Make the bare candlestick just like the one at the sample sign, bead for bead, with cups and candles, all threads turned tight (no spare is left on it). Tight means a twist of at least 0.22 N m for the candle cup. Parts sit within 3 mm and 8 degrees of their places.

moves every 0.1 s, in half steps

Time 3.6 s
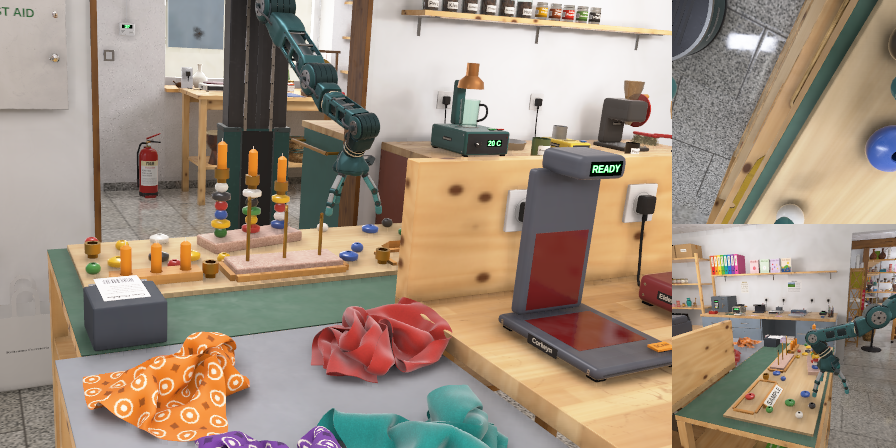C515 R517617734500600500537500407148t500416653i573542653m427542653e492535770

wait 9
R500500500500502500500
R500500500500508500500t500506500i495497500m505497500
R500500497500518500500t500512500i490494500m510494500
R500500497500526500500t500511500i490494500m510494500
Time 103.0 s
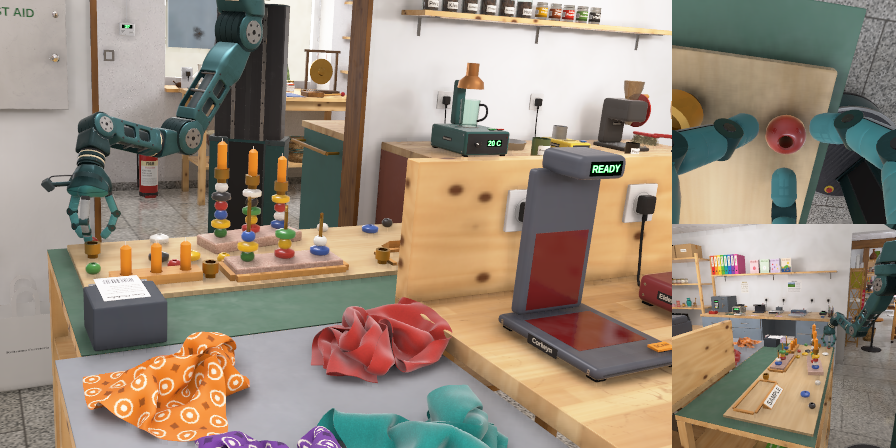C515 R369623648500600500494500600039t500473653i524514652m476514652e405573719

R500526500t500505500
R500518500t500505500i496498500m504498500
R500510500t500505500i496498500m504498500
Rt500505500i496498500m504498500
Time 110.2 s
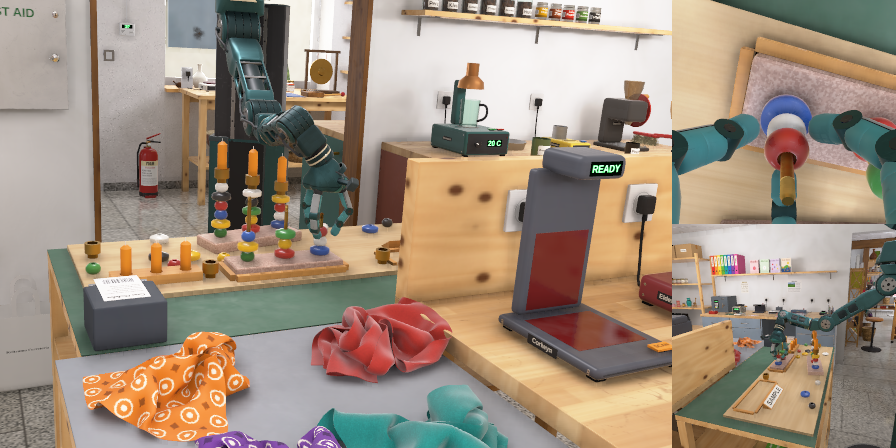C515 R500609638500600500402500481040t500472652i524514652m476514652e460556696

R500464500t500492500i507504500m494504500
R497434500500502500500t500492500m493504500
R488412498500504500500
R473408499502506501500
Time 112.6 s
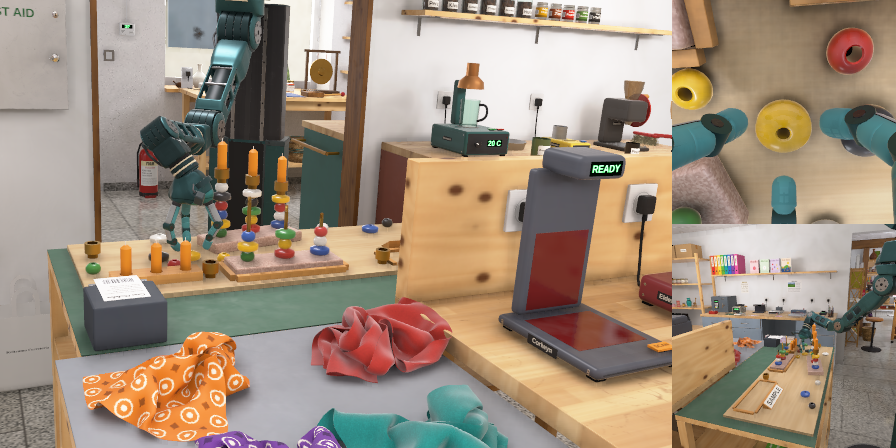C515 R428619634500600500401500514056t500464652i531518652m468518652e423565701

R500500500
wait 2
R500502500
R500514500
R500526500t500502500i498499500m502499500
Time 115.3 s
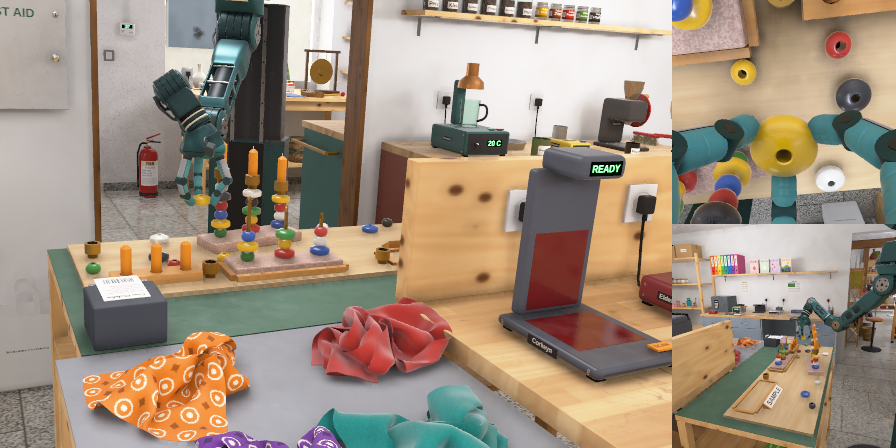C515 R436592635500600497402501518038t500472652i523514652m476514652e427563698

R600454506500498500500
R607468504508498499500
R610482503
R612490505
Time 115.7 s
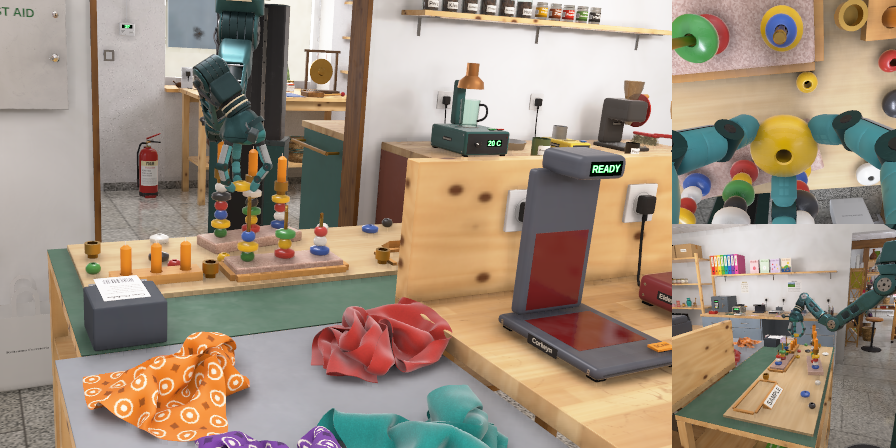C515 R458585636500600500401500517038t500472652i523514652m476514652e438561696

R612494505
R610494506500500500500
R612498507
R610504506
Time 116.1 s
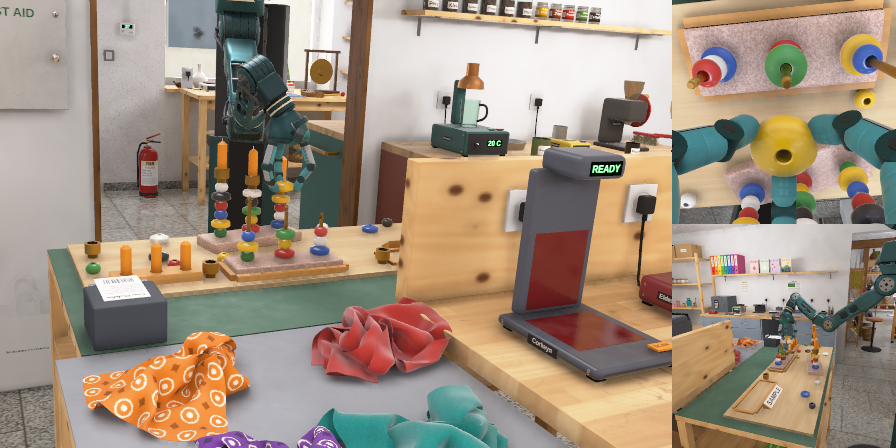C515 R481584637500600500401500517038t500472652i523514652m476514652e451559696

R602518504
R586530505500502500500
R554538502
R523538500
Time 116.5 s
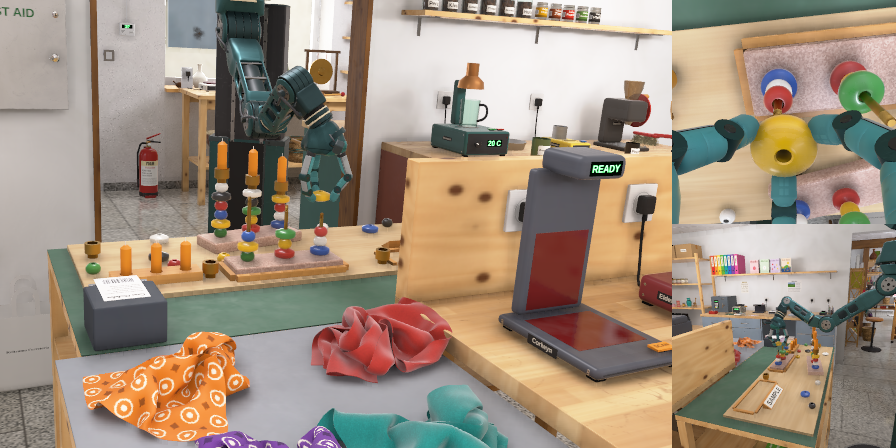C515 R499589638499600501402499517038t500472652i523514652m476514652e460557697

R502526501
hold
hold
R500498500498500499500
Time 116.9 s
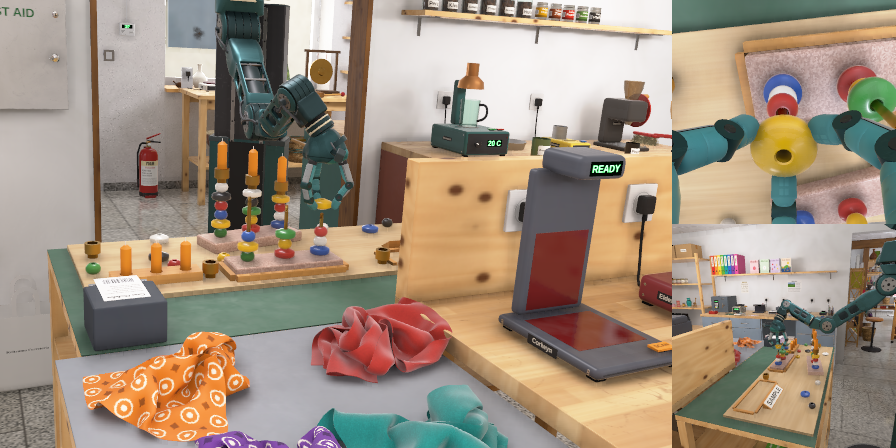C515 R499593638500600500402500517038t500472652i523514652m476514652e460558698

hold
hold
R500506500
R500512500
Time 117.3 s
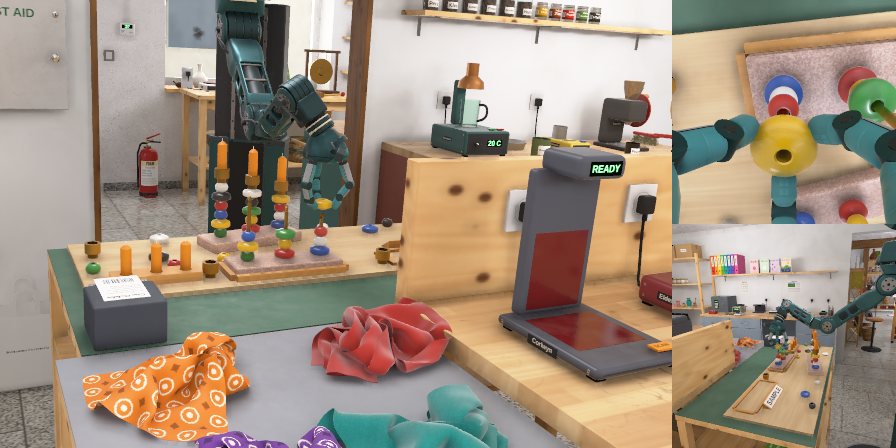C515 R499593638500600500402500517038t500472652i523514652m476514652e460559699

R500518500
R500522500
R500532500
R500540500
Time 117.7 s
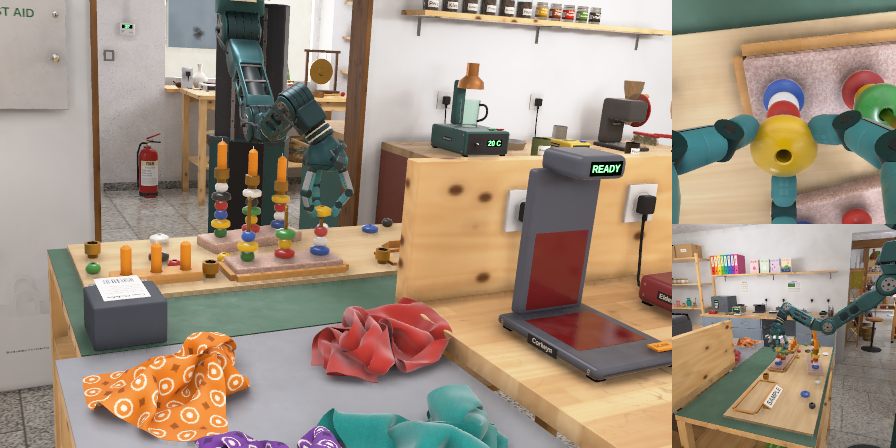C515 R500598638500600500402500517038t500472652i523514652m476514652e459560700

R500532500
R500518500t500512495i484490493m516491493
R500508500t500504498i495497498m506497498
Rt500499500i501500500m499500500
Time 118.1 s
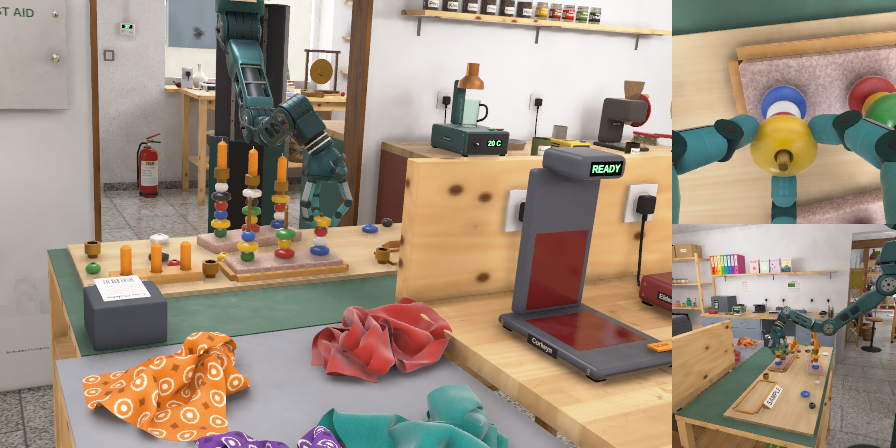C515 R500603638500600500402500517039t500472652i524514652m476514652e459561701

Rt500499500
Rt500498500i501501500m499501500
Rt500498500i502501500m498501500
Rt500495500i505503500m495503500
hold
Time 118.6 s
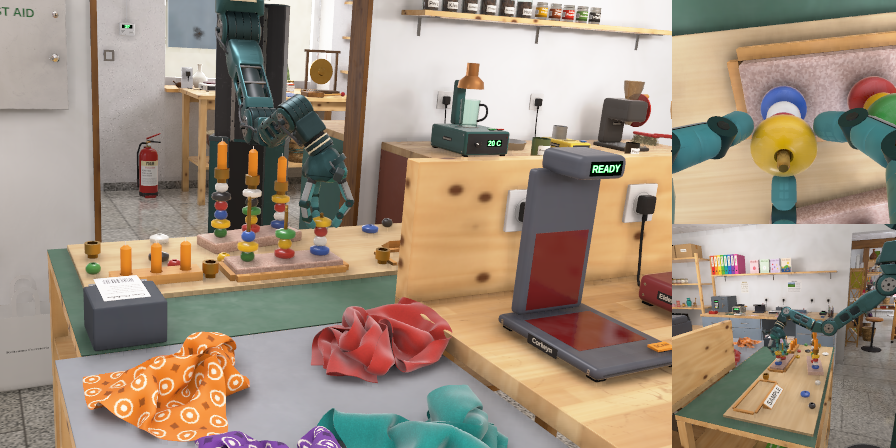C515 R500603638500600500402500517047t500468652i527516652m472516652e459561701

hold
R505468504500498500500t500498500
R514436511500496500500
R541434532500492500500
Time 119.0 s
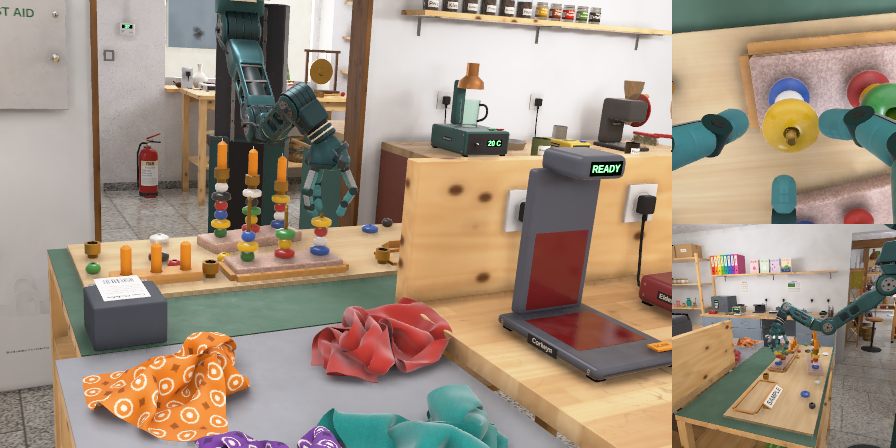C515 R501597638500600499401500516054t500464652i530518652m469518652e460560700

R569458558502488501500t500502500i498499500m502499500
R584476575502484501500t500504500i496498500m504498500
R584486580500484500500
R574496587501484498500t500504500i496498500m504498500
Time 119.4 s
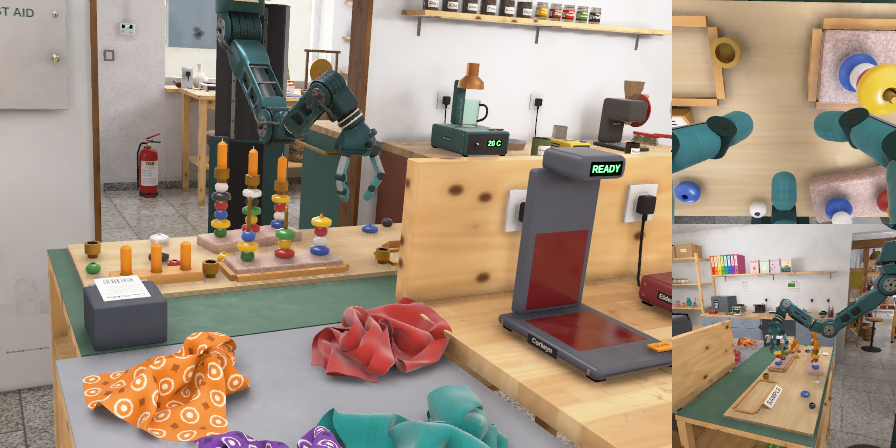C515 R519590655500600499400500505047t500468652i527516652m472516652e469561705

R563506594501484498500t500500501i499500500m501499500
R554518599501484498500t500505499i493496498m507496498
R547524601502486501500t500502500i499499500m501499500
R540530604502486501500t500504499i495497499m505497499
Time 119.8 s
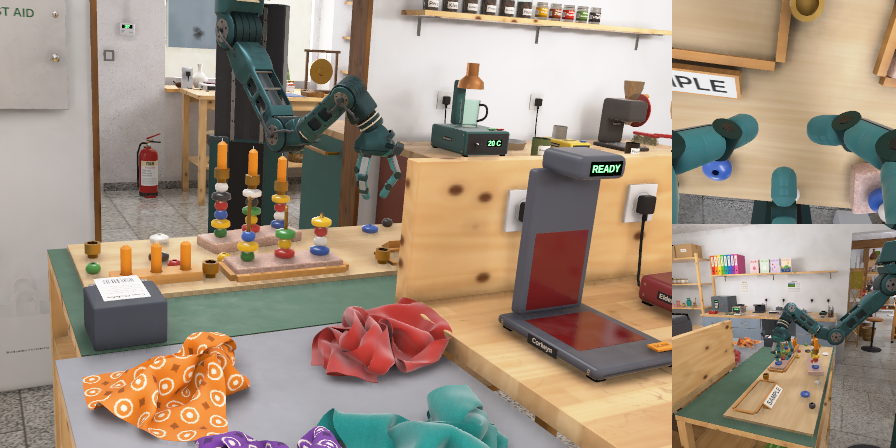C515 R529594675500600500400500494039t500471652i523513652m476514652e474568716

R536532606500484500500t500508497i490494496m510494496
R533536606501484498500t500499501i502501501m498501501
R529536605501486498500
R526538605502486501500
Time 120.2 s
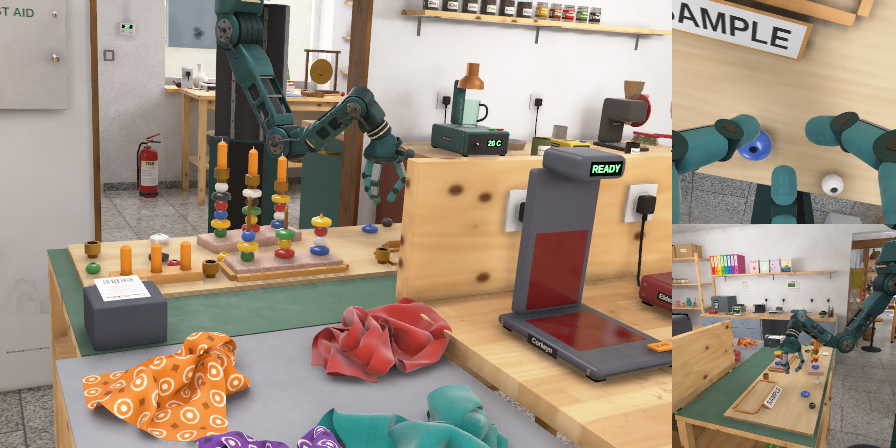C515 R536601698500600500401500483038t500472653i523513652m477514652e474575729

R526538605502484501500t500499500
R528540606500484500500
R526540605501486498500
R526542602501486498500
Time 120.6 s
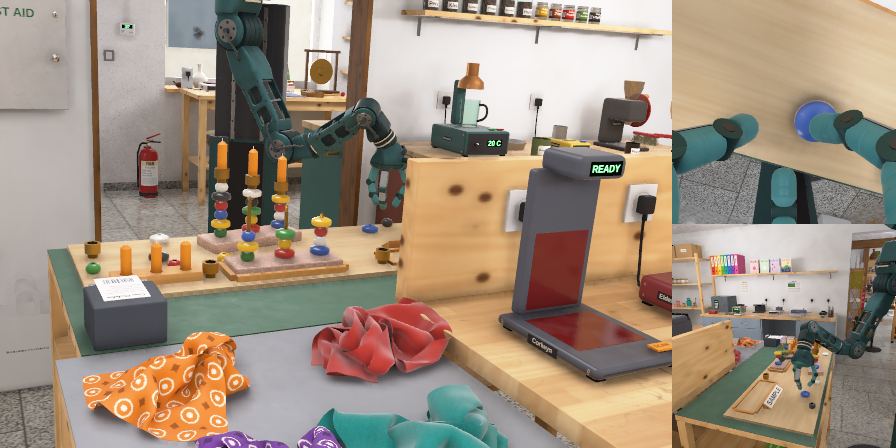C515 R542609720500600500404500472041t500471652i525514652m475514653e472580741

R524544596501486498500
R516546569500490500500
R510542542502494501500
R505526517
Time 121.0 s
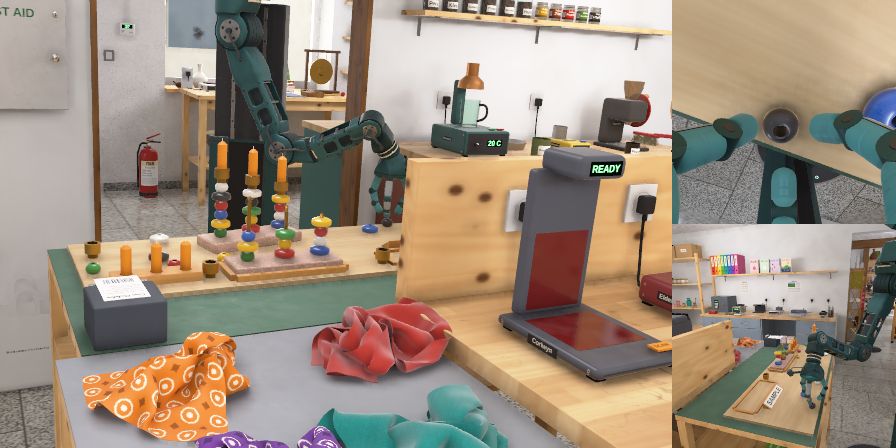C515 R545618732499600500406499466041t500471652i525514652m475514653e471583748

hold
hold
R500498500
hold
hold
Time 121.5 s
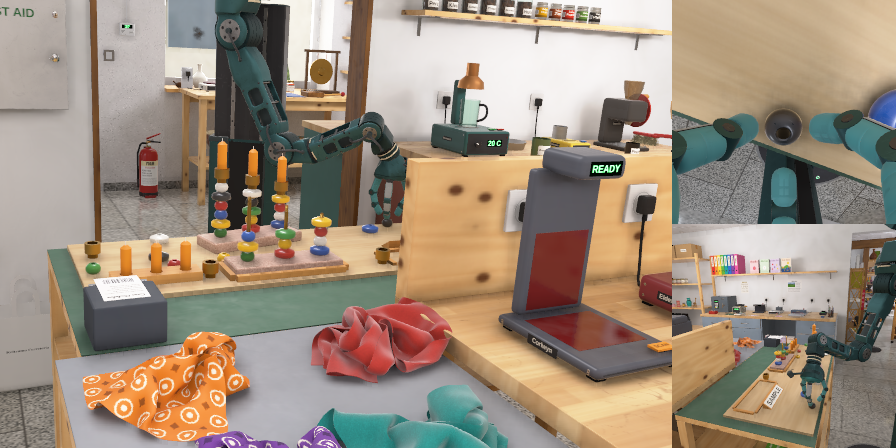C515 R545619733500600500406500466041t500471652i525514652m475514653e470583748

hold
R502500501
hold
hold
hold
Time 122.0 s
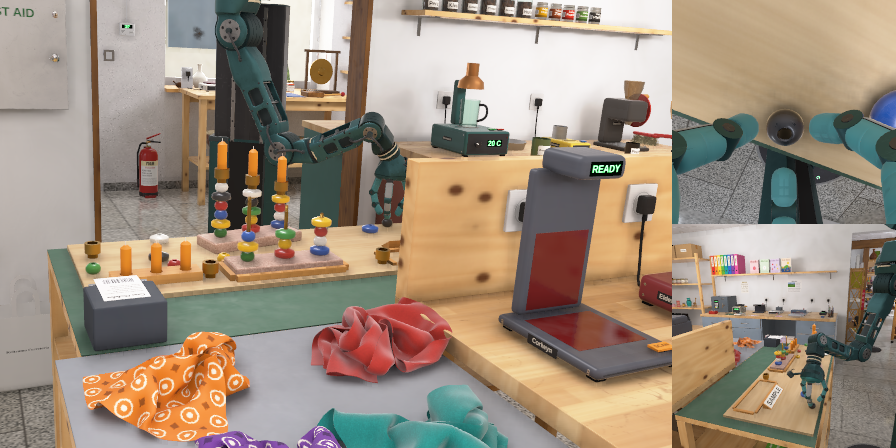C515 R545619733500600500406500466041t500471652i525514652m475514653e470583748

R500514500
R498528499t500502500i498499500m503498500
R497532500t500504500i496498500m505497500
R500524500t500504500i496497500
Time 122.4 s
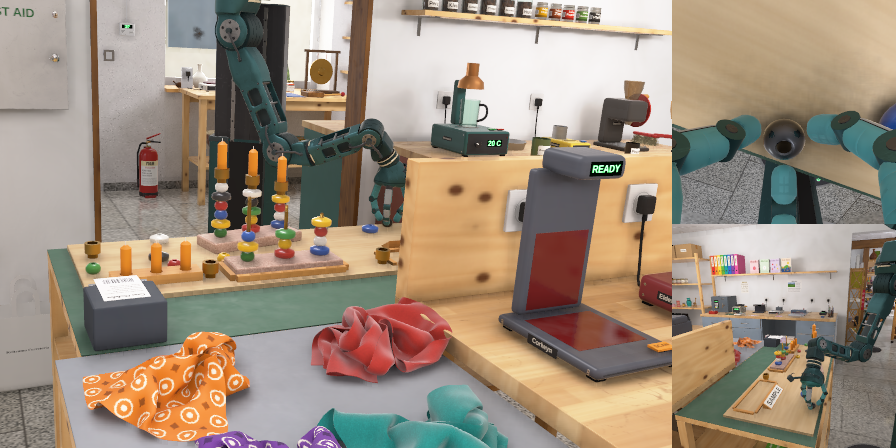C515 R545624733499600500406500466035t500474652i522513653m478513653e469583749

R500516500t500504500i496497500m505497500
R500510500t500504500i496497500m505497500
Rt500504500i496497500m505497500
Rt500502500i499500500m501500500
Rt500505498i492495496m509495496
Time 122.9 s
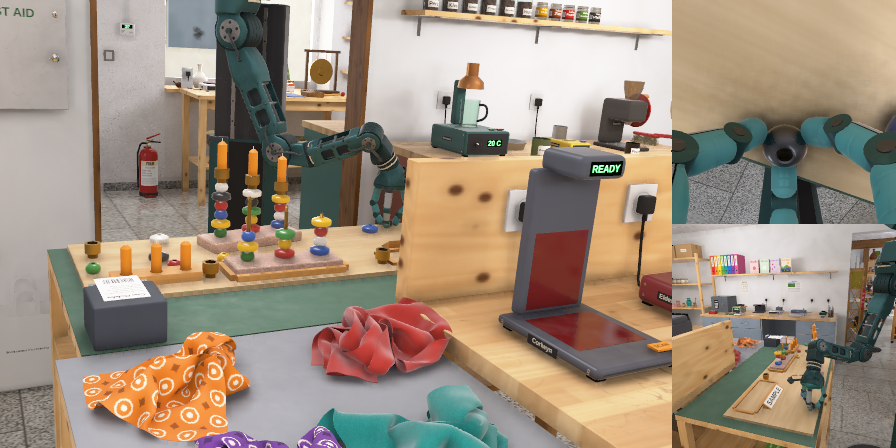C515 R545626733500600500406500466027t500478653i519511653m481511653e469584749

Rt500512494i484491491m517490490
Rt500517492i478487487m523487486
hold
Rt500515493m521488488
hold
R500496500
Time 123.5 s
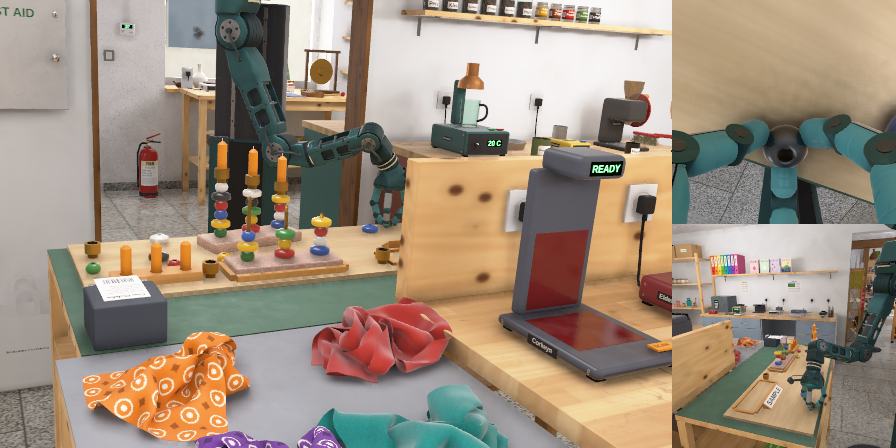C515 R545626733500600500406500466024t500480652i518510652m483510652e469584749

R500494500
R496480492
R486458479
R474444456498502499500
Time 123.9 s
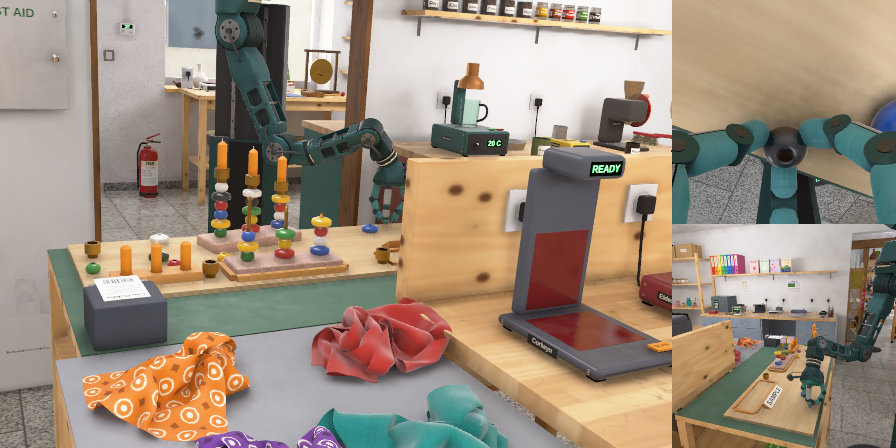C515 R544621731500600500406500466024t500480652i518510652m483510652e469583748

R460446435500504500500
R451450420500506500500
R448454415500506500500
R448456415
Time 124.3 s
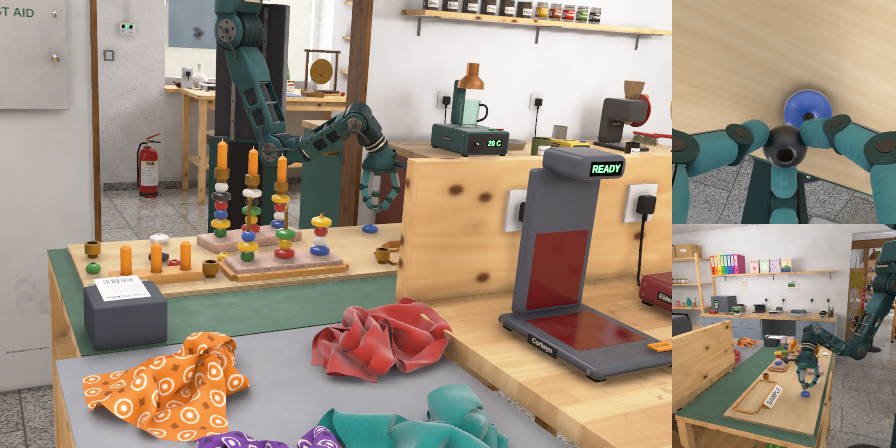C515 R535611716501600500405501469024t500480652i518510652m483510652e467583742

R446456416500504503500
R448454418500506503500
R449456416
R448456415500508500500
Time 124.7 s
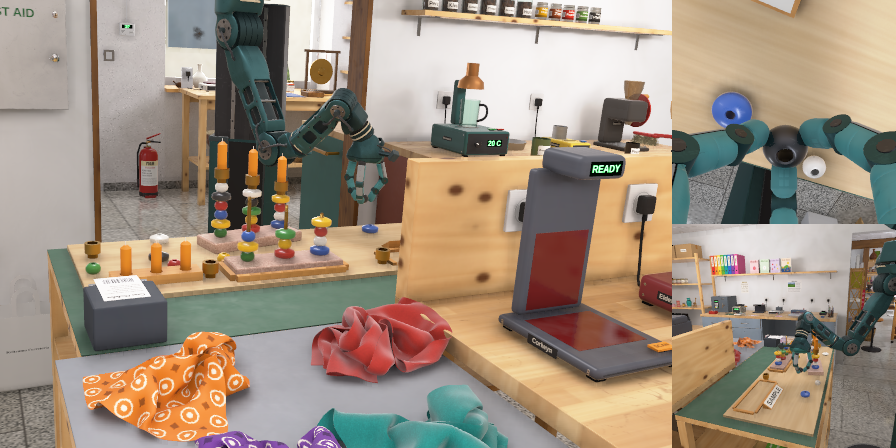C515 R524601699500600500404500472024t500480652i518510652m483510652e467580732

R448456415500514500500
R448456415499516502500
R448458415499512502500
R445462415497508500500
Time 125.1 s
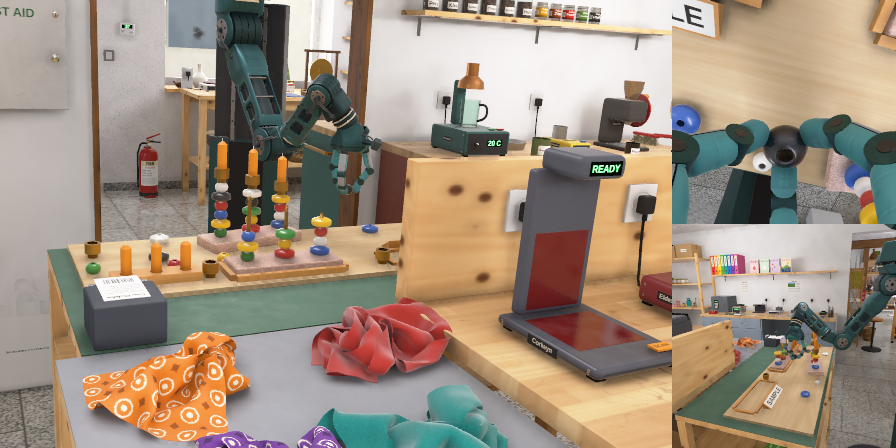C515 R514593683500600500402500481024t500480652i518510652m483510652e465575720

R445464415494506495500
R445466415488504493500
R445468412486504492500
R445472412491504495500
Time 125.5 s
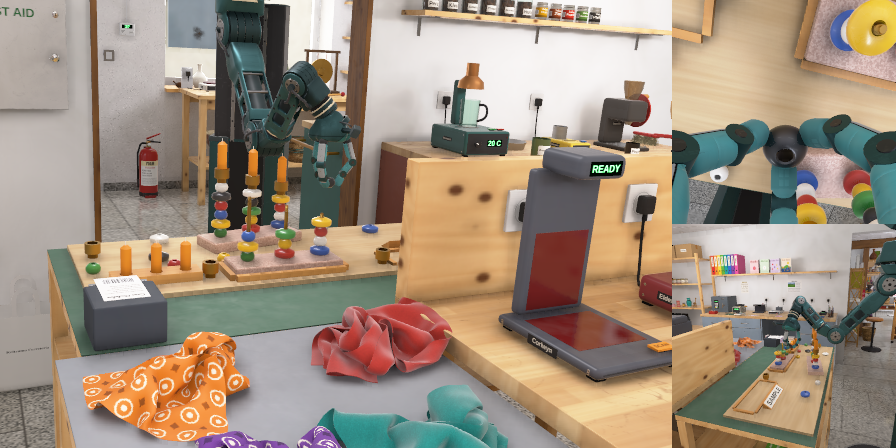C515 R501585662505600493401504485024t500480652i518510652m483510652e459570710

R444476409497504500500
R444486409503502505500
R444494407513502510500
R446502408514500508500
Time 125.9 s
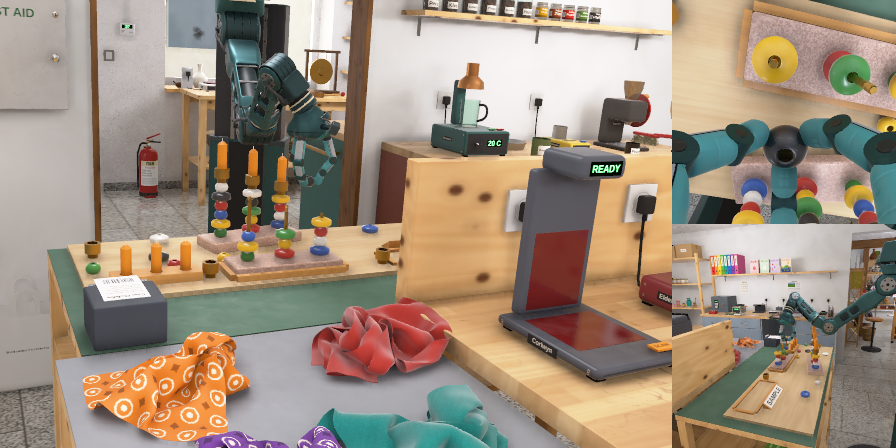C515 R491582646503600495401502486024t500480652i518510652m483510652e455559697

R448508415m521489488
R459518436m521489488
R476526463m521489488
R491524485499498502500m521489488
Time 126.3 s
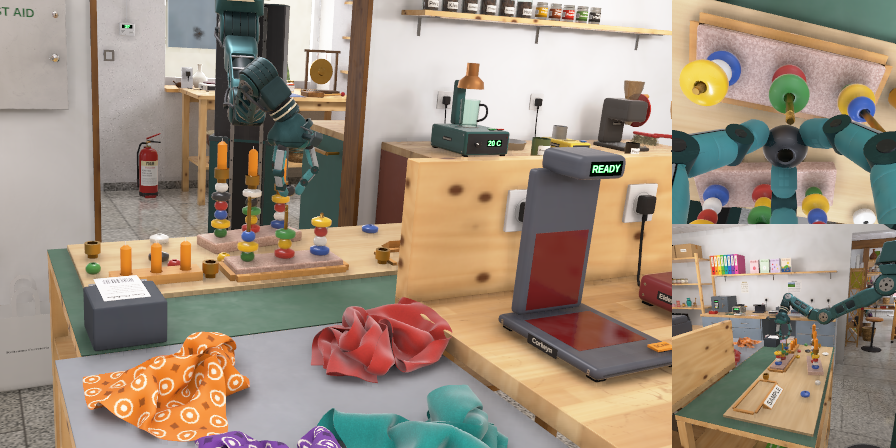C515 R481585629500600500401500486024t500480652i518510652m483510652e450548688

R498514496m521489488
Rm521489488
R500500500498500499500m521490488
Rm521490488
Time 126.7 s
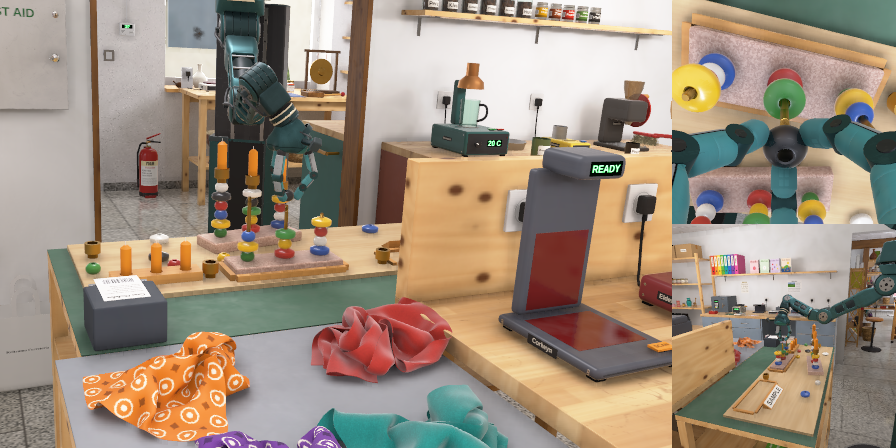C515 R480587629500600500401500485024t500480652i518510652m483510652e450548688

Rm521490488
R500504500m521490488
R500510500m521490488
R500516500m521490488
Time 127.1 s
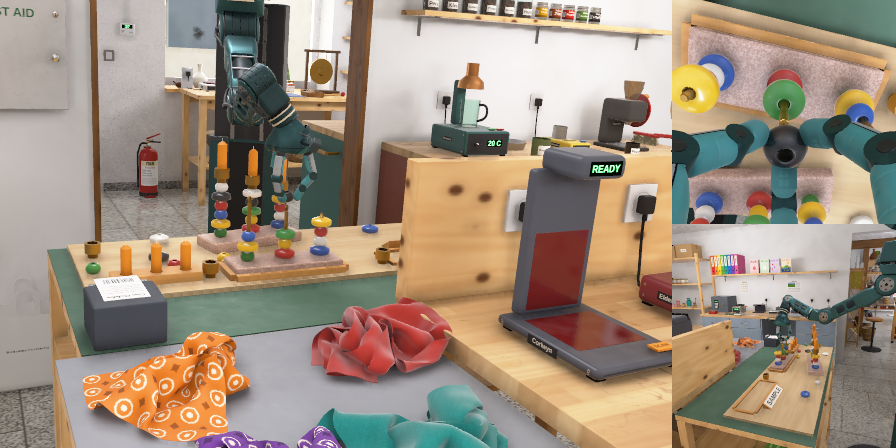C515 R480588629500600500401500486024t500480652i518510652m483510652e450549689

R499518502m521490488
R499522502m521490488
R500528500m521490488
R500540500m521490488
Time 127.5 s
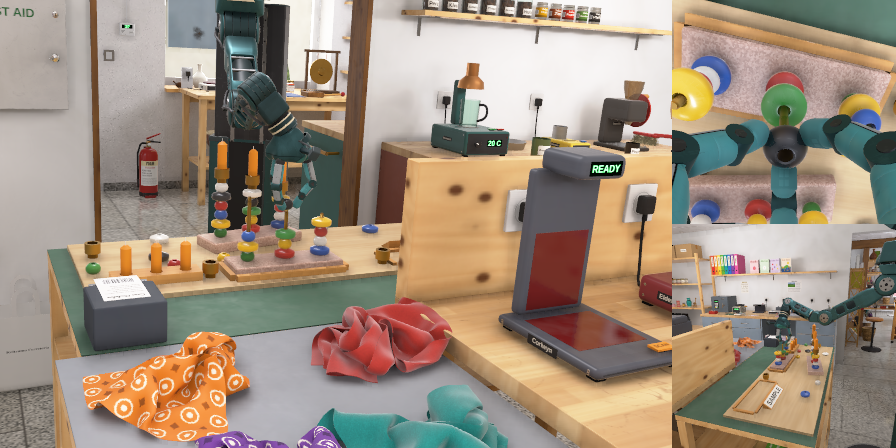C515 R480593629500600500401500486024t500480652i518510652m483510652e450550689

R500554500m521490488
R500552500m521490488
R500532500m521490488
R500512500t500508497i489493495m511495495
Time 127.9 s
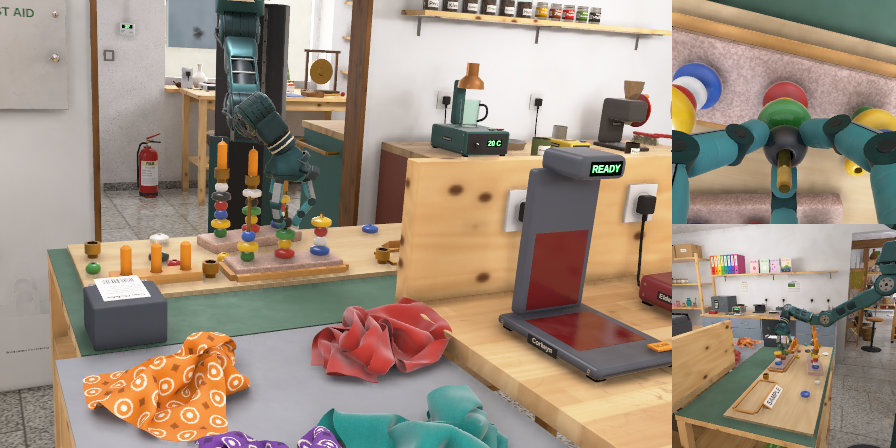C515 R480602629500600500401500485024t500480652i518510652m483510652e450552691

R500506500t500499500i499500500m501500500
Ri501500500m499500500
Rt500499500i501501500m499501500
Rt500498500i501501500m499501500
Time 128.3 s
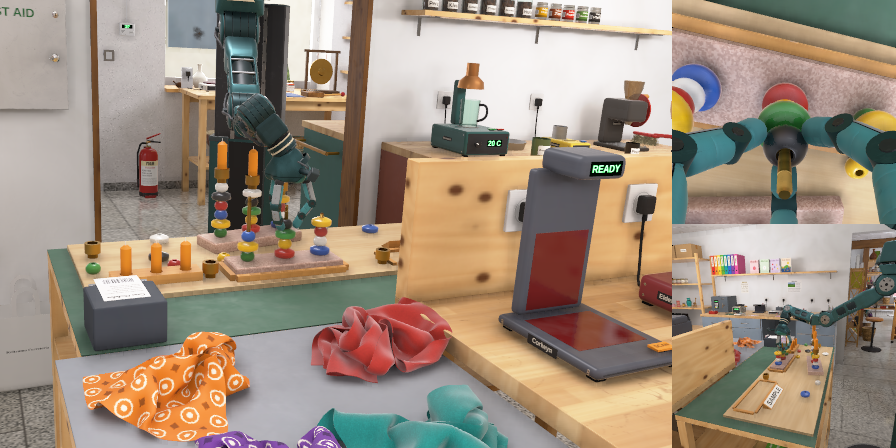C515 R480603629500600500401500486028t500478652i520512653m481511653e450552691

Rt500498500i502501500m498501500
Rt500495500i504502500m494503500
hold
hold
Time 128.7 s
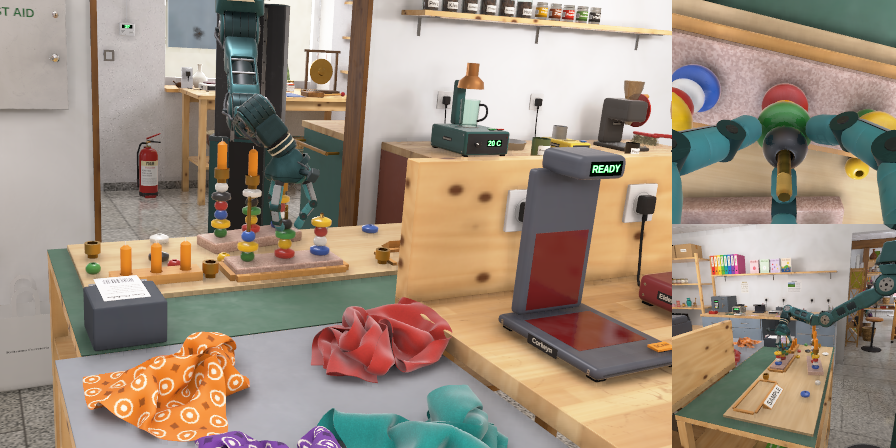C515 R480603629500600500401500486037t500473652i523513653m477513653e450552691

R500466500500504500500t500498500i502501500m498501500
R497430500500508500500t500493500i506504500m494503500
R489406501500514500500t500492500i507504500m493504500
R473404502500518500500
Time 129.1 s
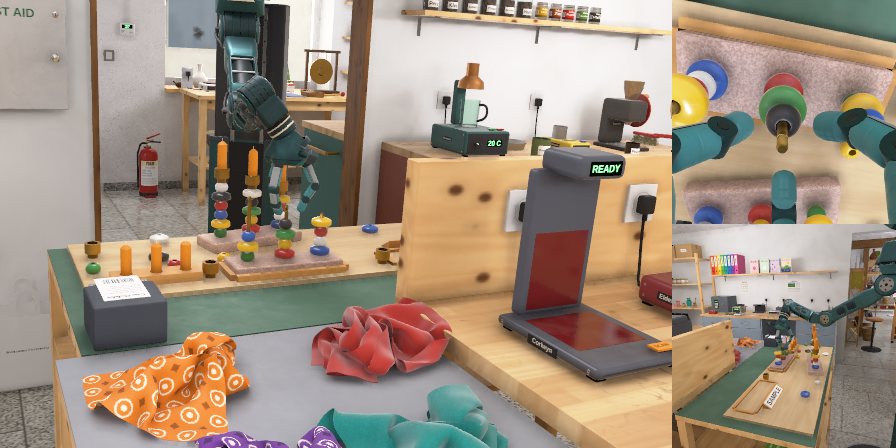C515 R479591629500600499400500491049t500467652i528516653m472516653e449551690

R446424503500526500500
R424454506503534500500
R410482507503538500500
R408494506502538501500
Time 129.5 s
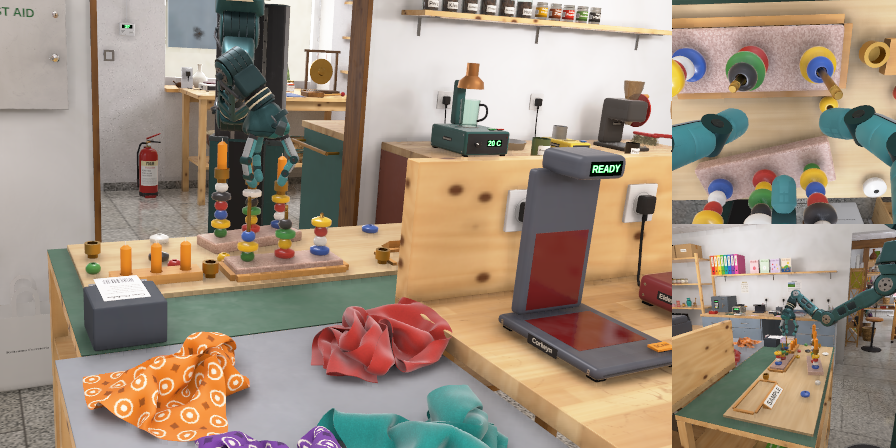C515 R465580630501600500401501514055t500464652i531518653m469518653e442553690

R410506510502538501500
R413512513500540500500
R414518518500540500500
R413522523500538500500
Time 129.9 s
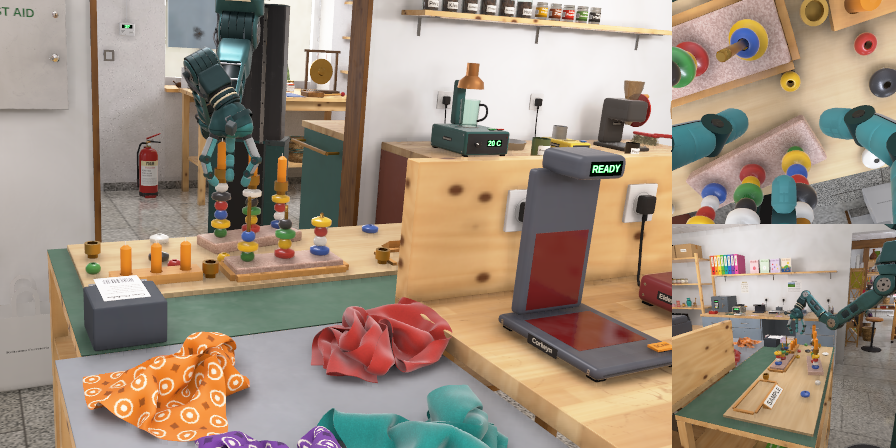C515 R447582633501600500409501541056t500464652i531518653m469518653e433560695

R415530529502538501500
R419536538500538503500
R424542544500538503500
R427546549500538500500
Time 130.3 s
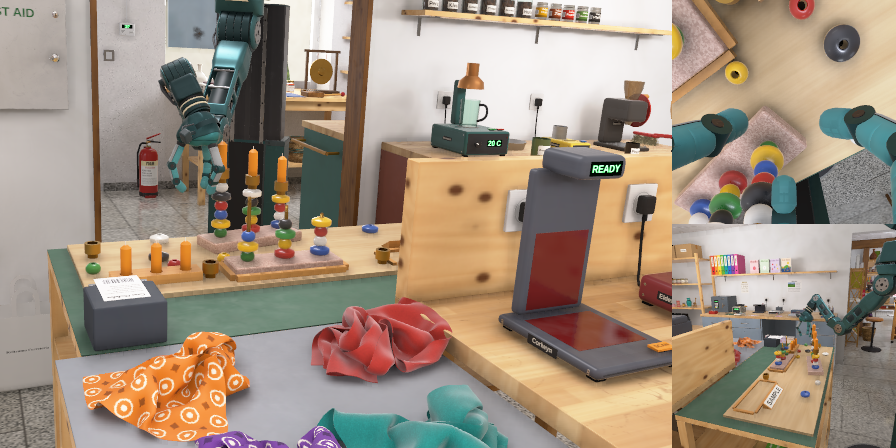C515 R429589640500600500424500565056t500464652i531518653m469518653e425569705

R431550555500538500500
R433554559502538501500
R434558560502538501500
R437562560500538500500
